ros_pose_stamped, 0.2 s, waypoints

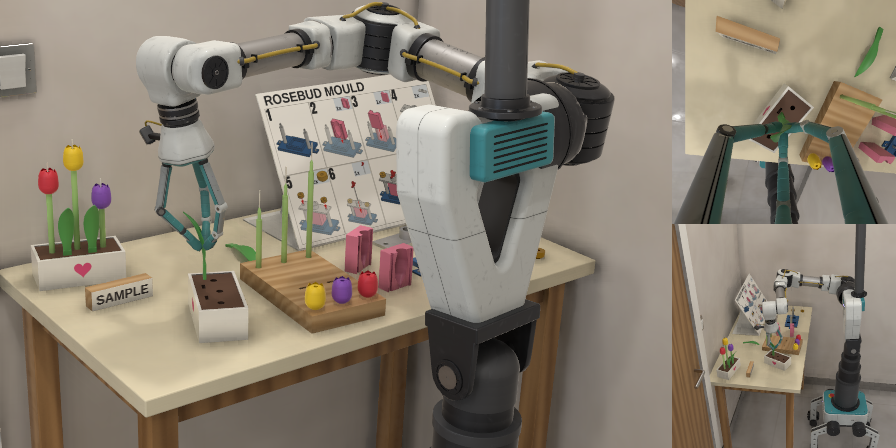R 481 114 129, -5 -17 -98, -34 -93 18, 0, tips 0 -9 198, 3 2 197, -7 2 197. Camera -847 1065 785, 69 -64 -36, -67 -74 4
pose: {position: {x: 0.4812, y: 0.1137, z: 0.1294}, orientation: {x: 0.981, y: -0.172, z: -0.010, w: 0.087}}
gripper: {position: 0.0004}
thumb: {thumb_x: 0.0000, thumb_y: -0.0087, thumb_z: 0.1984}
index: {index_x: 0.0034, index_y: 0.0022, index_z: 0.1971}
middle: {middle_x: -0.0066, middle_y: 0.0024, middle_z: 0.1974}

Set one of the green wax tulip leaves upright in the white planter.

pose: {position: {x: 0.4817, y: 0.1141, z: 0.1275}, orientation: {x: 0.980, y: -0.179, z: -0.010, w: 0.084}}
gripper: {position: 0.0049}
thumb: {thumb_x: -0.0010, thumb_y: 0.0086, thumb_z: 0.1912}
index: {index_x: 0.0049, index_y: -0.0071, index_z: 0.1956}
middle: {middle_x: -0.0023, middle_y: -0.0079, middle_z: 0.1941}
